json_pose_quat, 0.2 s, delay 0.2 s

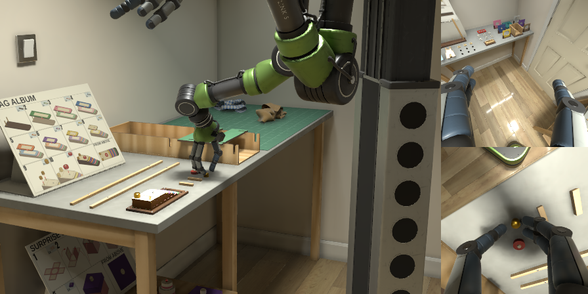R 313 -405 28, 1 0 -100, 80 60 1, 25, tips 0 -22 145, 12 21 146, -12 20 147. L 489 418 523, 76 31 -57, 38 -92 1, 126, tips 0 75 145, 12 -74 147, -12 -74 147. Base. Camera 447 1435 547, -9 -97 -24, -100 10 0
{"right": {"position": [0.313, -0.405, 0.028], "rotation": [0.002, 0.445, 0.895, 0.002], "gripper": 0.025, "thumb": [0.000, -0.022, 0.145], "index": [0.012, 0.021, 0.146], "middle": [-0.012, 0.020, 0.147]}, "left": {"position": [0.489, 0.418, 0.523], "rotation": [0.085, -0.868, -0.175, -0.458], "gripper": 0.126, "thumb": [0.000, 0.075, 0.145], "index": [0.012, -0.074, 0.147], "middle": [-0.012, -0.074, 0.147]}, "base": [0.000, 0.000, 0.000]}

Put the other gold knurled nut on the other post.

{"right": {"position": [0.313, -0.405, 0.015], "thumb": [0.000, -0.021, 0.145], "index": [0.012, 0.020, 0.146]}, "left": {"position": [0.489, 0.419, 0.523]}}
